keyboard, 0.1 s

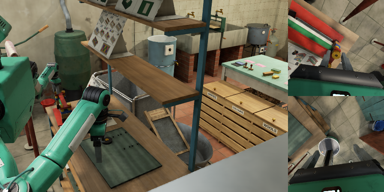R -158 611 812, 0 100 0, 5 0 -100, 110. L -702 932 1982, 0 100 0, -75 0 66, 35. Base. Camera 1957, 0 44 90, 100 0 0

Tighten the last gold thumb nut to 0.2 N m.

L> a1 e3 x32
